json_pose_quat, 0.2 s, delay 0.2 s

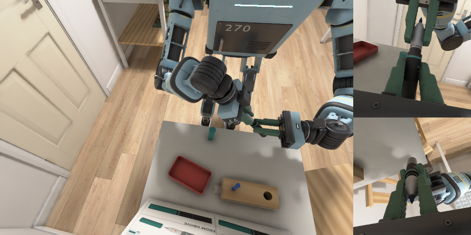R 475 -2 148, 2 66 -75, -99 12 8, 17. L 475 37 109, -1 -100 -4, -100 1 -1, 22. Base. Camera 788 -142 614, -51 -15 -85, -18 98 -6
{"right": {"position": [0.475, -0.002, 0.148], "rotation": [0.240, -0.610, 0.709, 0.262], "gripper": 0.017}, "left": {"position": [0.475, 0.037, 0.109], "rotation": [0.490, 0.506, -0.514, 0.490], "gripper": 0.022}, "base": [0.000, 0.000, 0.000]}

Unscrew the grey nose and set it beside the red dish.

{"right": {"position": [0.475, -0.004, 0.149], "rotation": [0.322, -0.829, 0.430, 0.157], "gripper": 0.000}, "left": {"gripper": 0.000}}
